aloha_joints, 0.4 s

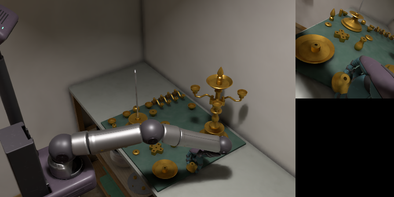R joints 27 83 11 33 19 92 -112, 607 -151 26, -24 1 -97, 0 100 1, 34, tips 15 14 125, 15 80 126, 6 45 63, -10 43 56, -22 42 51. Torso joints 772. Base. Camera -156 -1001 1258, 42 69 -59, 84 -54 -3
[0.465, 1.445, 0.188, 0.570, 0.325, 1.597, -1.956, 0.35, 0.015, 0.014, 0.125, 0.015, 0.080, 0.126, 0.006, 0.045, 0.063, -0.010, 0.043, 0.056, -0.022, 0.042, 0.051, 0.772, 0.000, 0.000, 0.000]

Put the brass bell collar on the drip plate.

[0.465, 1.447, 0.187, 0.570, 0.324, 1.595, -1.956, 0.43, 0.015, 0.009, 0.125, 0.015, 0.086, 0.125, 0.006, 0.045, 0.063, -0.010, 0.043, 0.056, -0.022, 0.042, 0.051, 0.772, 0.000, 0.000, 0.000]
